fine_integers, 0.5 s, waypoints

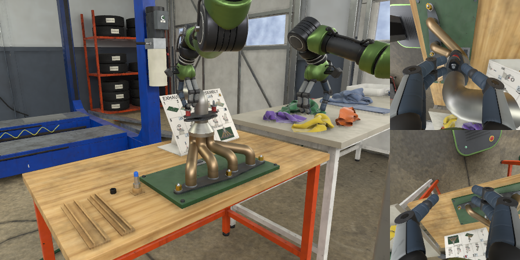R 290 -300 282, 0 0 -100, 18 98 0, 62, tips 0 -40 145, 12 39 146, -12 39 147. L 654 -61 280, -10 1 -99, 99 -8 -10, 26, tips 0 20 145, 12 -23 147, -12 -22 146. Base. Camera -194 572 453, 76 -60 -25, -62 -78 -1
28992,-29988,28212,-2802,-31277,-75,6215,0,-4024,14533,1152,3915,14648,-1151,3887,14679,65415,-6075,28002,-22512,-20820,1066,2552,0,2015,14525,1151,-2313,14666,-1152,-2181,14582,0,0,0

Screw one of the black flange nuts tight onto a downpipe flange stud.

28995,-30027,28202,-2803,-31282,-67,6241,0,-4048,14531,1152,3897,14684,-1152,3886,14680,65324,-5786,28311,-6665,-30250,2537,2401,0,2060,14523,1152,-1995,14662,-1152,-2043,14599,13,-7,0
